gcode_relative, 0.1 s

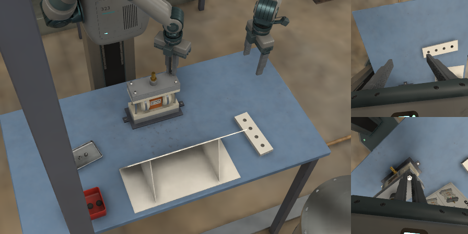R 436 103 1081, 0 0 -100, 76 65 0, 12. L 538 399 1119, 0 0 -100, 100 -3 0, 98. Base. Camera 1532 -394 2420, -53 26 -81, 39 92 3

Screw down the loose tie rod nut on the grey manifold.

T1 G91 G1 X0.0 Y0.0 Z0.0 A0.0 B0.0 C0.0 S27.0
